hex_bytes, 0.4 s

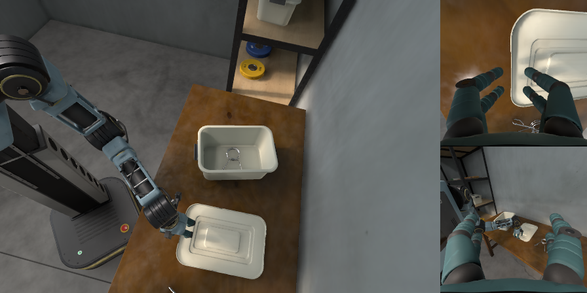R -517 346 -59, 89 9 45, 44 7 -90, 112, tips 19 -66 131, 19 66 131, -19 66 131, -19 -66 131. L -71 831 138, 17 99 -3, 97 -17 -17, 33, tips 19 25 131, 19 -24 131, -19 -25 131, -19 25 131. Camera 884, 7 87 49, 100 -8 0

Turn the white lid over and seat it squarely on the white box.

80080080080080080000080080080080080080080080080080080080080D7B3945800800800E0F8007AF7F180086E7EB8008737E580078A7E4
